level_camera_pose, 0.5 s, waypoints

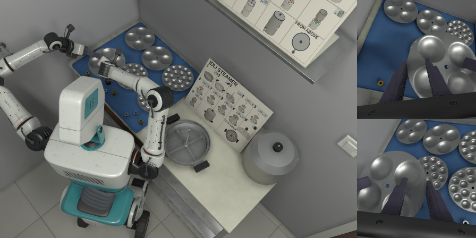R -215 1306 966, 6 77 63, 82 33 -48, 39. L -343 1307 1039, 51 78 38, 83 -32 -45, 39. Base. Camera 2394, 5 88 46, 100 -6 0
R446827491506577563582533452039 L414827510551578538583468455039 B500500500

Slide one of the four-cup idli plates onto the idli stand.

R444826492504577564582534454038 L416826509552577537582466454038 B500500464
